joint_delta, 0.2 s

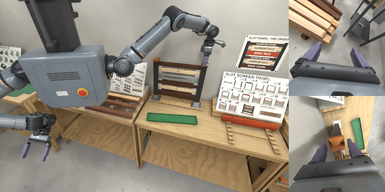R joints -21 133 -38 63 -44 62 17, 310 -790 408, 0 0 -100, -92 38 0, 66. L joints -57 55 -57 142 56 -112 18, -191 273 132, -78 22 -59, 11 97 22, 94. Torso joints 407. Base. Camera -662 -333 840, 81 -1 -58, -4 -100 -4

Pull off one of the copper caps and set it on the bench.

R501492504506501487503500 B500500500
